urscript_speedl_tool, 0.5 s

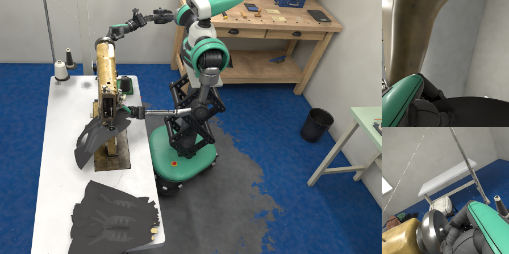R -273 973 1547, -15 38 -91, -99 -1 16, 0, tips 21 44 80, 16 58 127, 6 44 75, -10 40 66, -22 39 59. L -246 1166 1165, -61 9 -79, 38 91 -19, 0, tips 16 -38 126, 23 -51 126, 4 -53 127, -12 -48 122, -28 -49 109. Base. Camera 1367, 12 71 70, 99 -16 0

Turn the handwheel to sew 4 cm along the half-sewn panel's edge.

speedl(in_tool([-0.017, -0.011, 0.005, 0.00, 0.00, 0.00]), a=5) # right
rq_move(255) # right
set_thumb([0.000, 0.000, 0.000]) # right
set_index([0.002, -0.011, -0.002]) # right
set_middle([0.000, 0.000, 0.000]) # right
set_ring([0.000, 0.000, 0.000]) # right
set_little([0.000, 0.000, 0.000]) # right
speedl(in_tool([0.000, 0.000, 0.000, 0.00, 0.00, 0.00]), a=5) # left
rq_move(255) # left
set_thumb([0.000, 0.000, 0.000]) # left
set_index([0.000, 0.000, 0.000]) # left
set_middle([0.000, 0.000, 0.000]) # left
set_ring([0.000, 0.000, 0.000]) # left
set_little([0.000, 0.000, 0.000]) # left
set_base([0.000, 0.000, 0.000])
